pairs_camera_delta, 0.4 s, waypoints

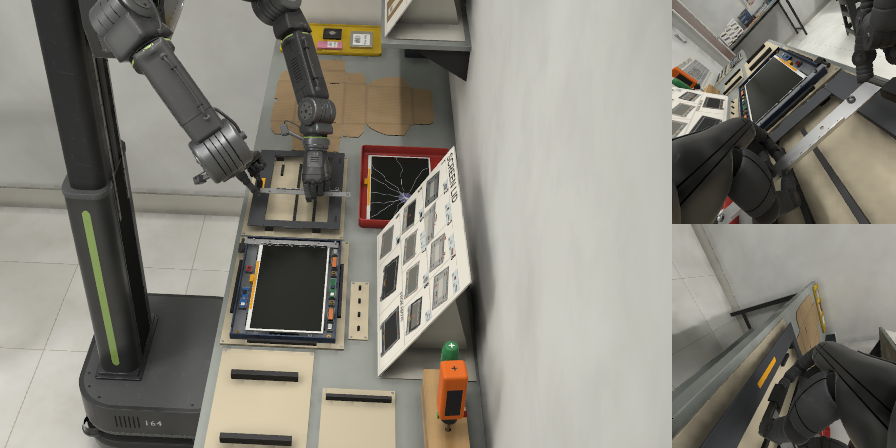R -185 -94 2122, 49 66 57, 1 -66 75, 25, tips 12 11 105, 13 59 105, 5 38 53, -8 35 48, -18 34 43. L -62 -63 2124, -2 77 64, 2 -64 77, 4, tips 14 -28 91, 15 -51 92, 5 -37 63, -8 -34 56, -18 -33 50. Base. Camera 1340, 2 -77 -64

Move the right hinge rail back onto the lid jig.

R: position x=+0 y=-4 z=-4 grip=-15 thumb thumb_x=+1 thumb_y=+12 thumb_z=-1 index index_x=+1 index_y=-11 index_z=-2 ring ring_x=+0 ring_y=+0 ring_z=+0 little little_x=+0 little_y=+0 little_z=+0 | L: position x=+0 y=-5 z=-5 rotation rx=+0.0 ry=-0.1 rz=+0.2 grip=-1 thumb thumb_x=+0 thumb_y=+0 thumb_z=-1 index index_x=+1 index_y=+0 index_z=+0 middle middle_x=+0 middle_y=+0 middle_z=+0 ring ring_x=-1 ring_y=+0 ring_z=+0 little little_x=+0 little_y=+0 little_z=+0 | base forward=+0 left=+0 turn_left=+0.0
